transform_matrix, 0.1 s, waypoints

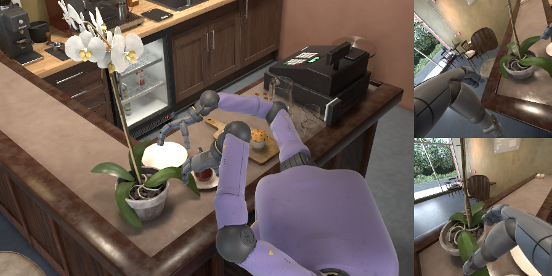R 465 -388 226, 19 66 -72, 95 -30 -3, 83, tips 17 -11 104, 26 92 107, 7 92 107. L 359 -77 339, -2 -12 -99, -100 -3 3, 83, tips 17 11 104, 26 -92 107, 7 -92 107. Camera 334 962 1237, 1 -81 -59, -100 1 -2
right matrix: 0.241 0.952 0.189 0.465 0.684 -0.305 0.663 -0.388 0.688 -0.030 -0.725 0.226; gripper: 0.083; thumb: 0.017 -0.011 0.104; index: 0.026 0.092 0.107; middle: 0.007 0.092 0.107
left matrix: 0.030 -0.999 -0.022 0.359 -0.992 -0.027 -0.123 -0.077 0.123 0.025 -0.992 0.339; gripper: 0.083; thumb: 0.017 0.011 0.104; index: 0.026 -0.092 0.107; middle: 0.007 -0.092 0.107

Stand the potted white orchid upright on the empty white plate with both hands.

right matrix: 0.244 0.950 0.195 0.477 0.689 -0.311 0.655 -0.403 0.683 -0.026 -0.730 0.193
left matrix: 0.087 -0.995 -0.042 0.384 -0.940 -0.068 -0.334 -0.098 0.330 0.068 -0.942 0.289
